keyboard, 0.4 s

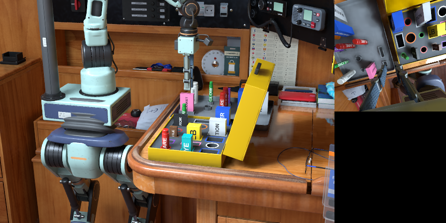R 74 556 1859, 0 100 -1, -26 -1 -96, 28. Base. Camera 720, 0 34 94, 100 1 0

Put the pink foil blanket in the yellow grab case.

> a3 f10 w82
